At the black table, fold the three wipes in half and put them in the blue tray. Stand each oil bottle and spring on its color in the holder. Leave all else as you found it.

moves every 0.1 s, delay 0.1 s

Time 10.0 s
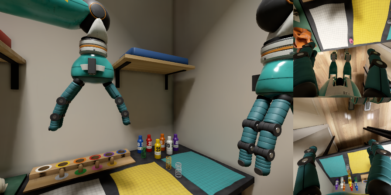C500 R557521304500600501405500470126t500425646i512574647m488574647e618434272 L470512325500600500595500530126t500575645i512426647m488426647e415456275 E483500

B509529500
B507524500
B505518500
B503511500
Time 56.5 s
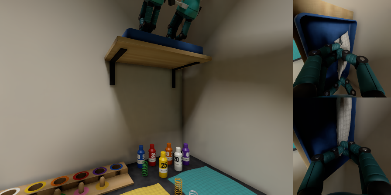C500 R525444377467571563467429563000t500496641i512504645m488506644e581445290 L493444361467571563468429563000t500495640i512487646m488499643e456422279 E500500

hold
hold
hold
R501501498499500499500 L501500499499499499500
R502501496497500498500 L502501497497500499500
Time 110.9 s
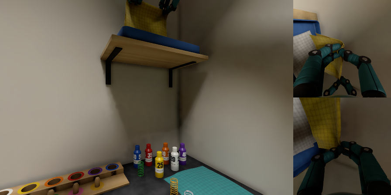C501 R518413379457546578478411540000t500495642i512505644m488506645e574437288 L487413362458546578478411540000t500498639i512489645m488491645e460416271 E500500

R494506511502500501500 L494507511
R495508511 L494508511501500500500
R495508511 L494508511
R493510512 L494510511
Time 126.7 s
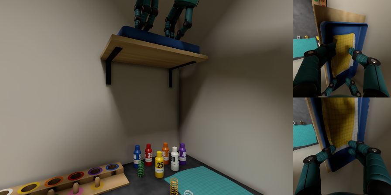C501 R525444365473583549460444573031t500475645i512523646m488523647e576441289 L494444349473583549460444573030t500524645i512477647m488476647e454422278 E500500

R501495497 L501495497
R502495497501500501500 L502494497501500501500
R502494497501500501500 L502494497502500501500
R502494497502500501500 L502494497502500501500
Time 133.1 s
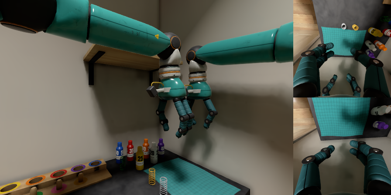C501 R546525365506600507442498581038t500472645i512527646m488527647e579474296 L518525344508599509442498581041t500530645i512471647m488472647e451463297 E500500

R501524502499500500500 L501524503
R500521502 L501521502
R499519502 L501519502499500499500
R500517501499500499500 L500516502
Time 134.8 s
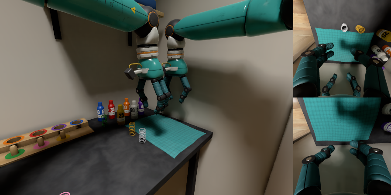C516 R527534372507600506431500573038t500472645i512527646m488527647e565476306 L502534348509599509432500573041t500530645i512471647m488472647e444466291 E491519

hold
hold
hold
hold
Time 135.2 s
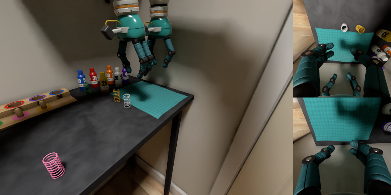C528 R515523374506600507424500565038t500472645i512527646m488527647e560466313 L492523348508599509424500565041t500530645i512471647m488472647e441456285 E486528

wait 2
R500501500 L500502501t500501500i500499500m500498500
R500503501 L499504502
R500507501 L499507503499500500500
R500510502 L499509503
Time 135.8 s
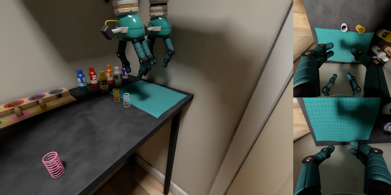C528 R514524375506600507424500565038t500472645i512527646m488527647e559466313 L492524348508599509424500565043t500530645i512470647m488470647e441457285 E486529

R500513502 L499512504499500501500
R500515502 L498514505
R501516502 L498516505499500501500
R501517502 L499518504499500501500
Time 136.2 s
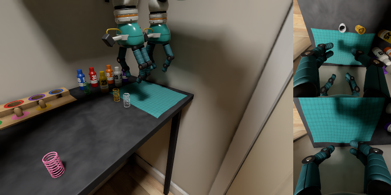C528 R514529375506600507424500565038t500472645i512527646m488527647e558469313 L491529350507599508424500565044t500531645i512470647m488470647e445460285 E486529

R500518501 L500519502499500501500
R500519500 L500518501
R500519501500500501500 L500518501
R500518501499500501500 L500519501500500501500
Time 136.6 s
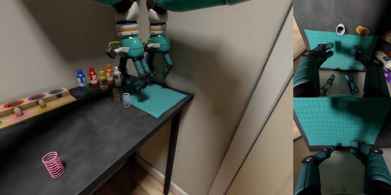C528 R515537376506600507424500565038t500472645i512527646m488527647e556472312 L491537351506600506424500565044t500531645i512470647m488470647e449465285 E486529

R500517500 L500518501
R500516500 L500516501
R500514501 L500513501499500500500
R499511500 L500511500
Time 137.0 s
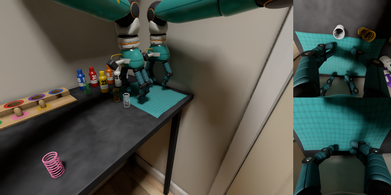C528 R515545376505600506424500565038t500472645i512527646m488527647e554476311 L491545351505600506424500565044t500531645i512470647m488470647e453470284 E486529

R500508500 L500508500
R500505500 L499505500
R500502500 L500502500
hold
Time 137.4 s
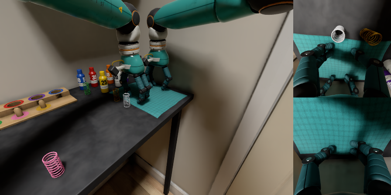C528 R515548376505600506424500565038t500472645i512527646m488527647e552478311 L491548351505600505424501565044t500531645i512470647m488470647e456472283 E486529

R500501500
Ri500500501 Li500500499
Rt500504500i500497501m500495500
Rt500512500i500489500m500487499
R500501500499500500500i500488500
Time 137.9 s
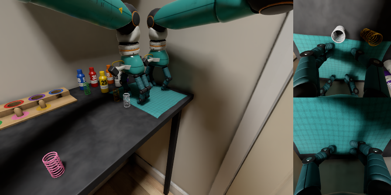C528 R515548376505600506424500565035t500474645i512526647m488525647e552478311 L491549351505600505424501565044t500531645i512470646m488470647e456473283 E486529

Rt500505499i500494499m500495499
R501502499t500517493i500483495m500487496
R501502499500500500500t500502500i500495499m500498500 Li500500501
Ri500496500m500499501
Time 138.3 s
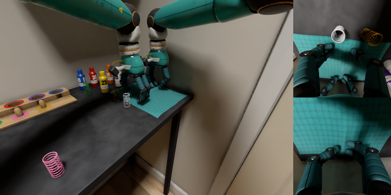C528 R515549376504600505424500565007t500489642i512515645m488512645e552478311 L491549351505600505424501565044t500531645i512470646m488470647e456473283 E486529

Rt500499501i500499500m500500501
Rt500512495i500491497m500490497 L500501500
Rt500501500i500501501m500499500
Rt500495502i500502502m500504501
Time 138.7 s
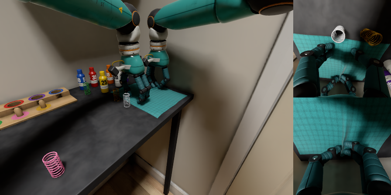C528 R515549376504600506424500565000t500493642i512510644m488508645e552478311 L491548351505600505424501565044t500531645i512470647m488470647e456473283 E486529

R500500500t500491504m500507502
Rt500495502m500504501
R500501500i500503502
hold
Rt500498501i500504502
Rt500498501
R501502500
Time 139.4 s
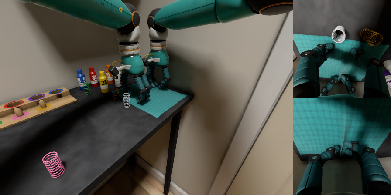C528 R515548376504600506424500565010t500486645i512512646m488514646e553478311 L491549351505600505424501565043t500531645i512470647m488470647e456473283 E486529

Ri500505502
Rt500498501
hold
Rt500494500i500510501m500504500 Li500499501
R501502499t500487500i500517501m500509500
R502502499t500485500i500518501 Li500499500
R502501499499500499500t500487500i500517501e501497500 L499502501
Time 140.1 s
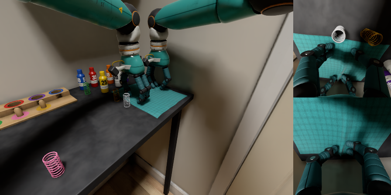C528 R515548376504600506424500565022t500479645i512519646m488519646e553478311 L491548351505600505424501565043t500531645i512471647m488470647e456473284 E486529

R502501499t500493500i500513501e501496501 Li500498500
R502501499t500497500i500507501m500500501e503498501 L499502501500500500500
R502501499t500509499i500494500m500495499
R502501499t500520495i500484497m500487496 L500501500499500500500
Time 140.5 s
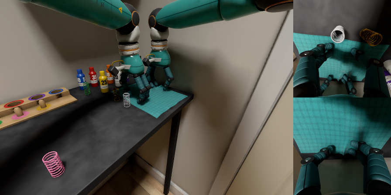C528 R516548375505600505424501565038t500470645i512528646m488522647e555477311 L491548352505600505424501565044t500531645i512469646m488470647e456473284 E486529

R502502498t500528489i500476493m500480492 Li500500501
Rt500522491m500484494
R501500500t500488505i500509503m500512504
L499502501
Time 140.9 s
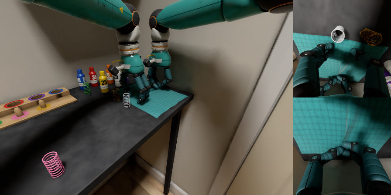C528 R517549374505600505424501565000t500496637i512507641m488505641e556477311 L491548351505600504424502565044t500531645i512470647m488470647e457473283 E486529

Ri500515505m500516505
hold
Ri500506501 L500502500
Rt500497500i500506501
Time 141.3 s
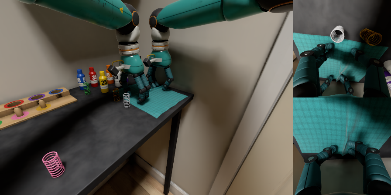C528 R517548375505600505424501565027t500477645i512520646m488522647e556477311 L490549352505600504424502565044t500531645i512469647m488470647e458473283 E486529

hold
Ri500505502 Li500501500
Ri500505502
Rt500499501
Rt500500501i500506502
Rt500505500i500498501m500495500 Lt500493500i500507500m500507500
R500502500502500502500t500506500i500496501 L499502501500500499500t500488500i500512500m500513500
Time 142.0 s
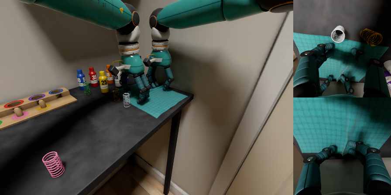C528 R517548375505600505424501565030t500475646i512522646m488523647e556477311 L491549352505600504424502565044t500531645i512470647m488470647e458473283 E486529

R500503500503500503500t500506500m500495500 Lt500488500m500513500
R500503500502500502500t500506500i500495500m500495500 Lt500495499i500504499m500503499
R500503500t500501500i500494500m500495500 Lt500484494i500515495m500512495
Ri500494500m500495500 L498503502500500500500t500474487i500525491m500521491
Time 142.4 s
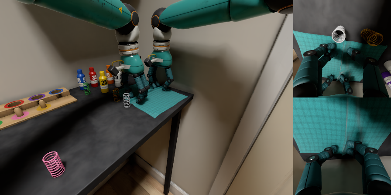C528 R517548375503600507424497565023t500479646i512519647m488518647e560478312 L491548352506600503424503565026t500521646i512475647m488481647e457473283 E486529

R499504501500500501500i500494500m500495500 Lt500471485i500528490m500524490
R500503500i500494500m500495500 Lt500482490i500518493m500517493
Ri500494500m500495500 L500500501t500493498i500508498m500509498
Ri500494500m500494500 Lt500500503i500503501m500502502
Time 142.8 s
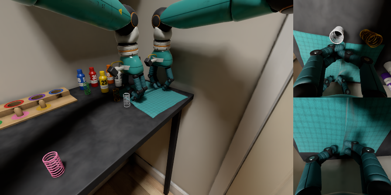C528 R517548374502600508424496565016t500478646i512511647m488512647e561478312 L490549352506600503424503565000t500498635i512496640m488499639e458474283 E486529

R500503499i500493500m500494500 Lt500504505i500499502m500498503
R501504499i500493499m500494499 L499500501t500506505i500498502m500497502
Ri500492499m500494500 Lt500507505i500498502m500497502
Rt500505499i500495498m500497499 Lt500508505i500497502m500497502
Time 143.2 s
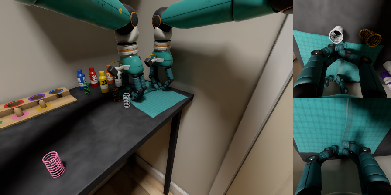C528 R517548374501600508424496565010t500479646i512507648m488505647e562478312 L490549352506600504424503565000t500499638i512495643m488498643e458473283 E486529

Rt500518493i500485492m500489494 Lt500509506m500497502
Rt500529486i500476487m500481489 Lm500497502
Rt500529483i500475485m500479487 Li500497502
Rt500522487i500478487m500484490 Lm500497501
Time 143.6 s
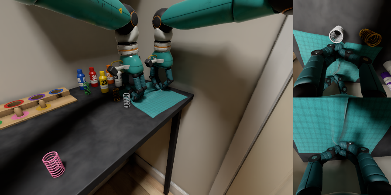C528 R517549374501600508424496565000t500490642i512500645m488496643e562478311 L490549352507600503424503565000t500500639i512493645m488496645e458473283 E486529

R501501500m500484491 Lt500509505m500498501
Ri500484490
hold
Rt500518489i500484490m500484490
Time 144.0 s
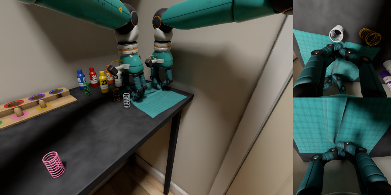C528 R517549374501600508424496565000t500495640i512494642m488495643e562478311 L490548352507600504424503565000t500501641i512491646m488494646e458473283 E486529

hold
hold
Rt500519489i500484490 Lt500495498i500504498m500504498
Rm500484490 Lt500485493i500512495m500512495
Lt500476485i500519490m500520489
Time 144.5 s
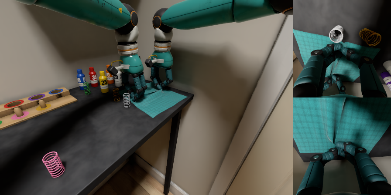C528 R517549374501600508424496565000t500495641i512493643m488494643e562478311 L490549352507600503424503565000t500506644i512492645m488495645e458473283 E486529

Lt500476484i500520490m500520489
Rm500483490 Lm500520489
Li500517491
R500501500 Li500517491
R500499500 L500498501
R500497501 L501495500
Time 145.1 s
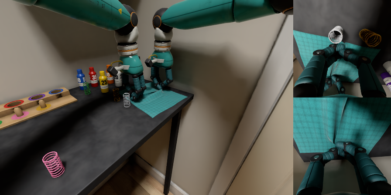C528 R517549374501600508424496565000t500495641i512493643m488494643e562478311 L490549352506600503424503565000t500499641i512498643m488499644e458474283 E486529

R500495501500500499500 L502494500
R499496500
hold
hold
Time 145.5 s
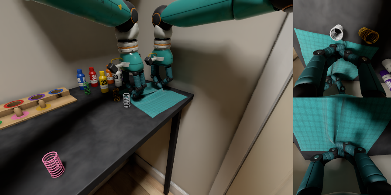C528 R517547374502600508424497565000t500495641i512492642m488494643e562477312 L490547352506600504424503565000t500499641i512498643m488500644e457472283 E486529

R501502500m500484490 L500502500t500481487i500516491m500517490
R501504499499500499500t500508495i500499497m500497496 L500503500501500501500t500493494i500505496m500505496
R502505499t500486503i500524504m500521503 L500504499t500518503i500483502m500482502
R501505499t500472505i500538505m500535504 L500504499t500534505i500473503m500469503
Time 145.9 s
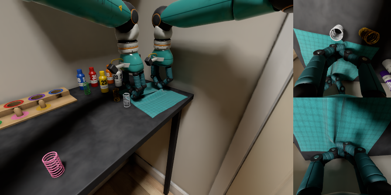C528 R517548374503600507424498565000t500495641i512493642m488494643e561477311 L490548352506600504424502565000t500500641i512498643m488499644e457473283 E486529

R501504500499500500500t500471505i500534504m500538503 L500504500m500470503
Rt500477503i500528502m500527502 Lt500524502i500477502m500471501
R499502501t500485501i500523500m500517500 L500501500t500514500i500483501m500486500
Rt500488501i500519500m500511500 Lt500510500i500485501m500494500
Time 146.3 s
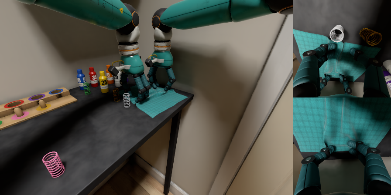C528 R518548374503600506424498565039t500471645i512525646m488529646e560478312 L490549352506600505424501565041t500530645i512475646m488469647e458473283 E486529

R498502501t500490500i500516499m500510500 Lt500505500i500488500
Rt500491500m500508500 Li500489500m500501500
R499503501 Li500490500
R499502501t500497501i500504501m500504501 Li500491501
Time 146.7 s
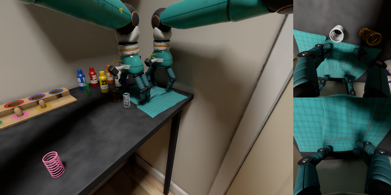C528 R517548374503600506424499565059t500462645i512541646m488535646e560478312 L490549352506600505424501565056t500538645i512465646m488463646e457473283 E486529

R499502501t500505500i500495501m500498501 Li500492501
R498502501t500512499i500490500m500492500 Lt500498500i500499501m500502500
Rt500517497i500486499m500489499 Lt500494500i500504501m500504500
R499502501t500512498 Lt500490499i500508500m500507499
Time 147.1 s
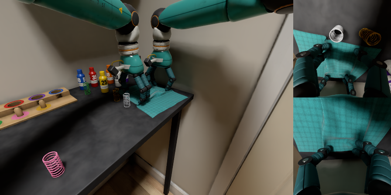C528 R517548375503600506424498565053t500466645i512538646m488533646e558478311 L490549352506600505424501565058t500538645i512463646m488464646e457473283 E486529

R499502501m500493499 Lt500490499
Rt500501501i500495500m500496500 L500502500t500494499m500505499
R499501501t500490502i500501501m500507501 Li500505500m500503500
Rt500485503i500507502m500515502 L499501501501500501500
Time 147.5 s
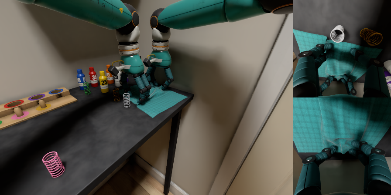C528 R516549375503600506424498565033t500477643i512530645m488524645e558478311 L491549352506600504424502565043t500529644i512468646m488470646e457473283 E486529

R499501501t500487502i500509502m500517502 Lt500501501m500501501
Rt500490501i500510501m500515501 L499501501
Rt500492500m500511500 Lt500509501i500495501m500492501
Rt500493500i500507500m500507500 Li500494501
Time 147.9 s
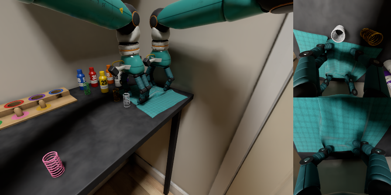C528 R516548375503600506424498565053t500466645i512534647m488537647e557478311 L491549352505600505424501565041t500529645i512469646m488472646e457473283 E486529

Rt500494500m500499500 Li500493500
Rm500494500 Li500493501
hold
Rm500495500 Li500493501
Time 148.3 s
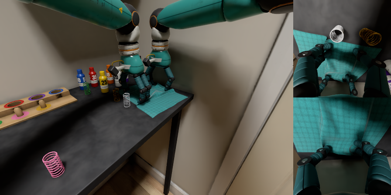C528 R516548375503600506424498565061t500461645i512537646m488541647e557478311 L490549352505600505424501565054t500536645i512466646m488465647e457473283 E486529

Rt500499501i500503501
R499502501
R498502502t500500501 L500502501i500493501
R497502503 L498502502
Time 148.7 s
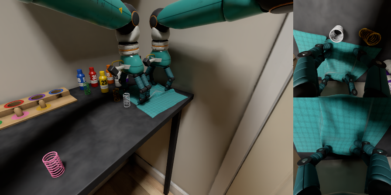C528 R516548375503600506424499565059t500460646i512537647m488536647e556478311 L490548352505600505424501565055t500537645i512465646m488464647e457473283 E486529

R496503504t500502500 L497502503
R495503505 L497502503501500500500
R494503505t500504500 L497502503
R494503505 L496502504501500500500i500498500
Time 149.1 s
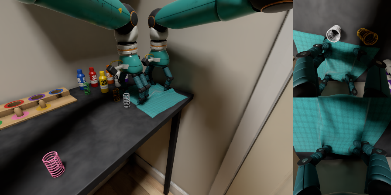C528 R515548377503600506424499565059t500459646i512535647m488536647e552477311 L489548353505600505424501565057t500537645i512461647m488464647e457473283 E486529

R494503505t500505500 L496502504501500500500i500501500
R494503505t500505499 L495502505i500503500
R493503505t500505499i500507501 L495502505502500500500i500506500
R494503504t500505499 L495502505i500508500
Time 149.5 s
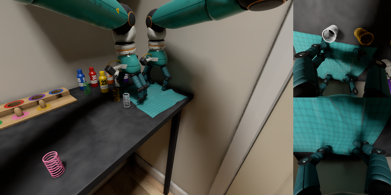C528 R513548378504600506424499565057t500461646i512534646m488536647e546477310 L488548354506600506424501565060t500537645i512456647m488464647e457473283 E486529

Ri500509501 Li500510500
Ri500510501 Li500511500
R498502501 Li500512500
Ri500511501 Li500513500
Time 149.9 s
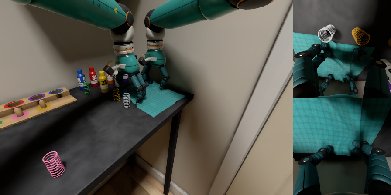C528 R512548379503600506424499565053t500465645i512533646m488536647e542476310 L487548355506600507424500565059t500537645i512457647m488464647e456473284 E486529

Rt500500501 Li500513499
Rt500499500 Li500513499
Ri500509501 Li500512499
Rt500499500
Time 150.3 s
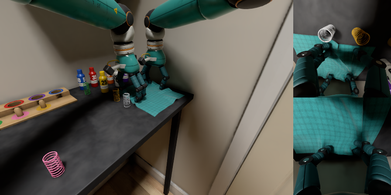C528 R512548379503600506424499565055t500465645i512538647m488536647e541476309 L487548355506600507424500565056t500537645i512464647m488464647e456473283 E486529

Rt500499500i500507501
Ri500506501
Rt500498501
Li500506500
Li500505500
R499503500t500499500i500505500
R499502500i500504500 L498502502i500504500
R499500500t500498500 L498499502
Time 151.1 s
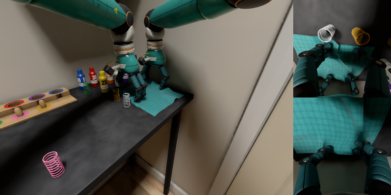C528 R512548379503600506424498565056t500464646i512538647m488536647e541476309 L487548355506600507424500565054t500537645i512466647m488464647e456473283 E486529

R499496500i500503500 L499496501500500501500i500503500
R500493500t500499500i500502500 L500493500
R501491499i500498500 L502491499499500500500i500496500
R502493498499500500500i500496500 L503493498498500501500i500495500
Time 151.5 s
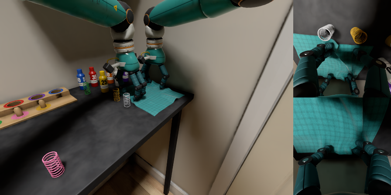C528 R511547379503600506424499565059t500462646i512541647m488536647e543475310 L487547355506600507424500565053t500537645i512469647m488464647e456472284 E486529

R503495498498500501500i500495500 L505496496497500502500
R504497497498500502500 L507497494497500502500
R504498496 L508497493497500502500
R504499496499500501500 L507499493
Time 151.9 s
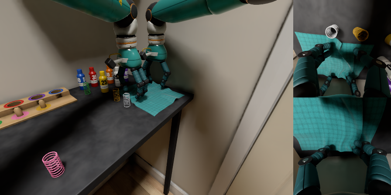C528 R512544378502600504424499565057t500462646i512537647m488536647e547475311 L488544354504600504424500565055t500537645i512465647m488464647e460471283 E486529

R503499497499500501500 L506500494498500501500
hold
R500501499
hold
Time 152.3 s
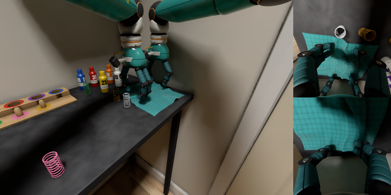C528 R514544377501600503424499565057t500462646i512536647m488536647e551475311 L491544351502600501424501565055t500537645i512464647m488464647e463471283 E486529

hold
Rt500504500i500496500m500496500 Lt500495500i500505500m500505500
Rt500508499i500494499m500494499
Rt500504500i500497500m500497500 Lt500495500i500505500m500505500
Rt500509498i500493499m500493499 Lt500495500i500505500m500505500
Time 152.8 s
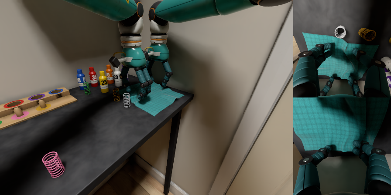C528 R514544377501600503424499565051t500466646i512533647m488533647e551475311 L491544351502600500424501565049t500534645i512467647m488467647e463471283 E486529

Rt500499500i500501500m500500501 Lt500496499m500504499
Ri500501500m500501500 Lt500488497i500509498m500510498
Lt500496499i500503499m500503499
R500502500 L500502499t500502501i500499500m500499500
